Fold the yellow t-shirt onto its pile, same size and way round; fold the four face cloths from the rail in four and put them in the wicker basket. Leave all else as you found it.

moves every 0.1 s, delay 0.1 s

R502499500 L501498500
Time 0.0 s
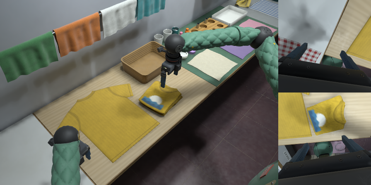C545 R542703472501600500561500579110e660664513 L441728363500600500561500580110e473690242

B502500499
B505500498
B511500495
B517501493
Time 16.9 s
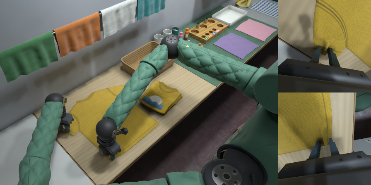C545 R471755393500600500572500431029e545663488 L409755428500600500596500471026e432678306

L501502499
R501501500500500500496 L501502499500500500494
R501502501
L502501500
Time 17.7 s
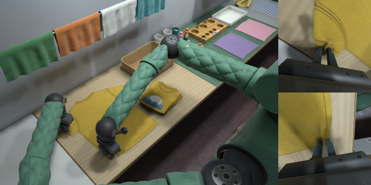C545 R470755393500600500572499430016e545663489 L409755428500600500596500471016e432678306

R500502501
R500502501501500500494 L501502500500500500494
R499501502501500500494 L501502500500500500494
R499501502
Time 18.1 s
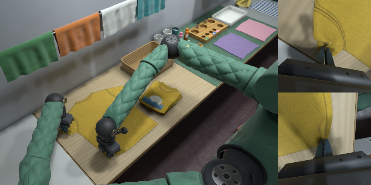C545 R470755394500600500572500430004e545663489 L409755428500600500596500471004e432678305

L501501499
R501502501
hold
L501502500
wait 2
R502500501499500501500 L502499500499501501500
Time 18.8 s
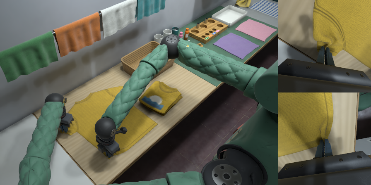C545 R469755394500600500572500430004e545663488 L409755428500600500596500471004e432678306

R502499501498500502500 L503496501498502501500
R503497502497500503500 L506491504497503502500
R504494503496500504500 L508484506495503502500
R506491504494500506500 L511479509494504503500
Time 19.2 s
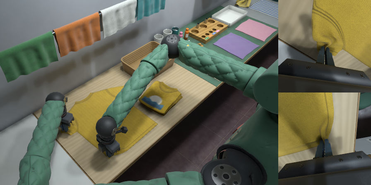C545 R469755395498600498572500430004e546663490 L409754429499600498595500469004e431677307

R506489504493500507500 L512478510493505503500
R506490504493500507500 L513478510492506503500
R506491504494500506500 L513478511492506503500
R506491504493500507500 L513481511492506504500
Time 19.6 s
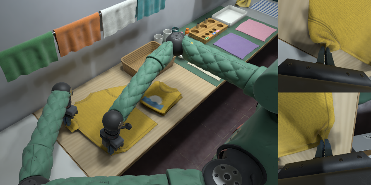C545 R471751396489599489572500430004e553664498 L414746433495599489593501462004e431673315

R506491505492500507500 L514481513491506504500e501490533
R507492505492500507500 L514482513491506504500e501489533
R507492505493500507500 L515482513492506505500
R508494505493500507500 L515484513492507505500
